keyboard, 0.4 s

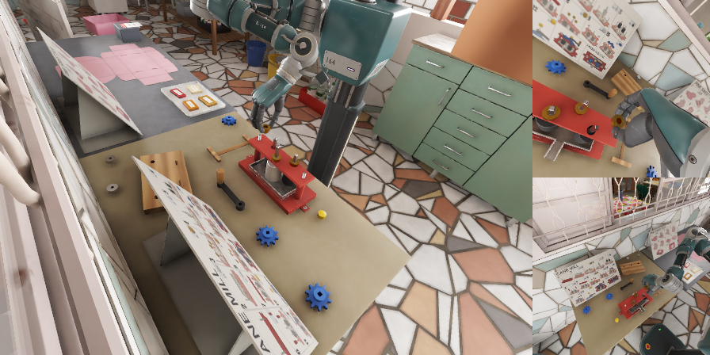R 46 421 634, -1 100 0, -83 -1 -55, 19, tips 15 30 124, 24 66 125, 7 64 125, -10 42 56, -22 42 51. Base. Camera 592, 8 71 70, 99 -11 0

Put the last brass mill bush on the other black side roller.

> d24 f4 s8 x15
